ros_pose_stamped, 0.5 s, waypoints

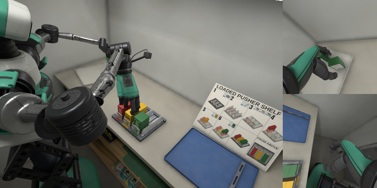R 404 -219 333, 5 16 -99, -5 -99 -16, 51, tips 15 14 124, 24 80 126, 6 80 125, -10 40 66, -22 39 60. L 527 548 152, 12 -3 -99, -49 -87 -4, 68, tips 15 -5 124, 24 -88 125, 6 -88 126, -10 -40 66, -21 -39 60. Base. Camera 218 -692 772, 35 72 -60, 92 -39 6
right_pose: {position: {x: 0.4042, y: -0.2193, z: 0.3335}, orientation: {x: -0.996, y: 0.029, z: -0.023, w: 0.080}}
right_gripper: {position: 0.0513}
right_thumb: {thumb_x: 0.0150, thumb_y: 0.0136, thumb_z: 0.1244}
right_index: {index_x: 0.0236, index_y: 0.0799, index_z: 0.1255}
right_middle: {middle_x: 0.0061, middle_y: 0.0798, middle_z: 0.1253}
right_ring: {ring_x: -0.0097, ring_y: 0.0401, ring_z: 0.0657}
right_little: {little_x: -0.0215, little_y: 0.0391, little_z: 0.0598}
left_pose: {position: {x: 0.5267, y: 0.5480, z: 0.1516}, orientation: {x: -0.965, y: 0.256, z: -0.061, w: 0.003}}
left_gripper: {position: 0.0684}
left_thumb: {thumb_x: 0.0151, thumb_y: -0.0049, thumb_z: 0.1243}
left_index: {index_x: 0.0238, index_y: -0.0883, index_z: 0.1254}
left_middle: {middle_x: 0.0061, middle_y: -0.0884, middle_z: 0.1256}
left_ring: {ring_x: -0.0097, ring_y: -0.0400, ring_z: 0.0661}
left_little: {little_x: -0.0211, little_y: -0.0390, little_z: 0.0595}
base: {forward: 0.0000, left: 0.0000, turn_left: 0.000}

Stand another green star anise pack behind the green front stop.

right_pose: {position: {x: 0.4044, y: -0.2194, z: 0.3333}, orientation: {x: -0.996, y: 0.029, z: -0.022, w: 0.080}}
right_gripper: {position: 0.0510}
right_thumb: {thumb_x: 0.0150, thumb_y: 0.0132, thumb_z: 0.1244}
right_index: {index_x: 0.0236, index_y: 0.0804, index_z: 0.1255}
right_middle: {middle_x: 0.0061, middle_y: 0.0804, middle_z: 0.1253}
right_ring: {ring_x: -0.0097, ring_y: 0.0401, ring_z: 0.0655}
right_little: {little_x: -0.0212, little_y: 0.0392, little_z: 0.0593}
left_pose: {position: {x: 0.5230, y: 0.6880, z: 0.1350}, orientation: {x: -0.996, y: 0.004, z: -0.087, w: 0.031}}
left_gripper: {position: 0.0685}
left_thumb: {thumb_x: 0.0153, thumb_y: -0.0051, thumb_z: 0.1242}
left_index: {index_x: 0.0237, index_y: -0.0885, index_z: 0.1254}
left_middle: {middle_x: 0.0061, middle_y: -0.0886, middle_z: 0.1256}
left_little: {little_x: -0.0213, little_y: -0.0394, little_z: 0.0592}
base: {forward: 0.0000, left: -0.0001, turn_left: 0.000}
